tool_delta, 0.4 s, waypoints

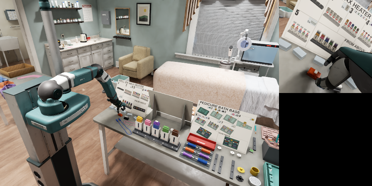R -169 899 1330, -14 98 13, 68 0 73, 29, tips 15 17 124, 15 77 125, 7 44 74. Base. Camera 958, 1 46 89, 100 -1 0

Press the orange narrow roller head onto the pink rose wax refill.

R502500503500500500499t500501500i500499500m500500500
